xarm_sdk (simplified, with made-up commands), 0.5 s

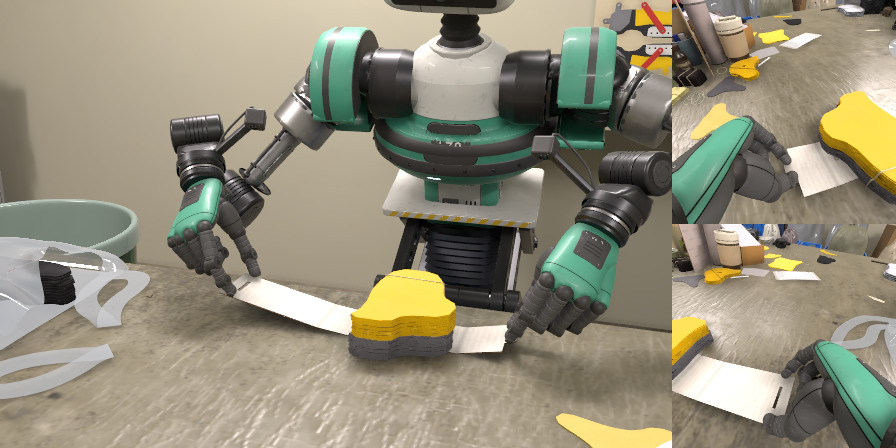R 568 -191 44, 0 50 -87, 100 -1 0, 34, tips 16 11 124, 15 77 126, 6 44 65, -10 41 57, -22 40 52. L 570 153 27, -1 -50 -87, -100 1 1, 2, tips 16 -34 125, 16 -59 126, 6 -44 64, -10 -41 57, -21 -40 52. Base. Camera 1303 198 365, -90 -32 -29, -33 94 -1
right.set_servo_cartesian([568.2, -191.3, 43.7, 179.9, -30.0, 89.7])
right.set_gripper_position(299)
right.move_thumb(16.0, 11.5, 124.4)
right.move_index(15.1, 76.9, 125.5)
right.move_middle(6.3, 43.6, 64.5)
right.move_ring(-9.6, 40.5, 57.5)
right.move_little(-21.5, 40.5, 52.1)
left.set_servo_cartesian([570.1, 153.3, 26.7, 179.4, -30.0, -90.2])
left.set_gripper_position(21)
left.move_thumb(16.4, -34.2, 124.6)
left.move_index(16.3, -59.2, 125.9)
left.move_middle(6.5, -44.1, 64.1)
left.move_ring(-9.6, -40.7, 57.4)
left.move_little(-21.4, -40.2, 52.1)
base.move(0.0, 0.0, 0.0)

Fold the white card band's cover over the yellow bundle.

right.set_servo_cartesian([568.2, -168.5, 93.0, 180.0, -13.2, 89.9])
right.set_gripper_position(167)
right.move_thumb(15.5, 21.1, 123.6)
right.move_index(16.0, 67.8, 124.4)
right.move_middle(6.5, 44.6, 63.1)
right.move_ring(-10.1, 41.8, 56.3)
right.move_little(-21.4, 41.2, 51.5)
left.set_servo_cartesian([570.8, 140.2, 45.6, 179.7, -8.8, -90.6])
left.set_gripper_position(0)
left.move_thumb(16.0, -44.9, 121.3)
left.move_index(17.7, -49.2, 122.5)
left.move_middle(6.5, -45.0, 62.6)
left.move_ring(-10.6, -42.3, 55.9)
left.move_little(-21.7, -41.8, 50.6)
